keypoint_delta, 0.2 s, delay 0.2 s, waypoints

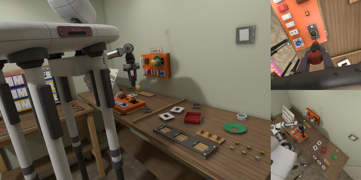R -47 240 1173, 0 100 0, 87 0 50, 31. Base. Camera 465, -3 26 96, 99 13 0

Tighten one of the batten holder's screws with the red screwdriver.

R500490500511500501489500499 B500500500
